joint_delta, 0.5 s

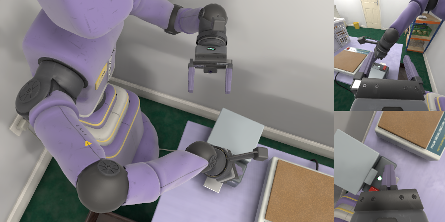R joints -52 146 41 103 -110 29 51, 494 -110 786, 54 22 -81, 50 -86 10, 0. L joints 40 26 -13 127 88 -62 151, 369 0 948, 25 -97 -7, -96 -24 -11, 68. Torso joints 198. Camera 394 -341 1575, -13 38 -92, 94 34 0

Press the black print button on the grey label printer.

R435483537483442514512501 L500500500500500500500500
